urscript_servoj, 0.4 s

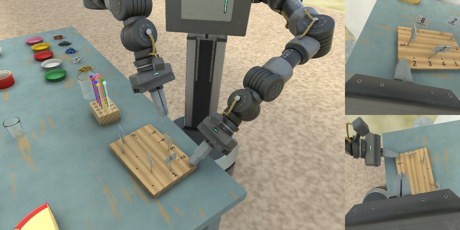R joints 97 14 -92 66 -66 5 94, 695 -63 161, 28 34 -90, 78 -63 1, 1. L joints 83 17 -106 65 -22 2 -90, 744 37 35, 48 -57 -66, -77 -64 0, 0. Torso joints 692. Camera 1225 70 581, -77 -15 -62, -19 98 -1
servoj([1.6990, 0.2390, -1.6140, 1.1502, -1.1498, 0.0925, 1.6354]) # right
rq_move(252) # right
servoj([1.4445, 0.2960, -1.8560, 1.1271, -0.3817, 0.0325, -1.5630]) # left
rq_move(255) # left
set_torso([0.692])

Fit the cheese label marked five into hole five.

servoj([1.6123, 0.4484, -1.5728, 1.4572, -1.1397, -0.0190, 1.6907]) # right
rq_move(254) # right
servoj([1.4406, 0.2901, -1.8595, 1.1133, -0.3854, 0.0402, -1.5644]) # left
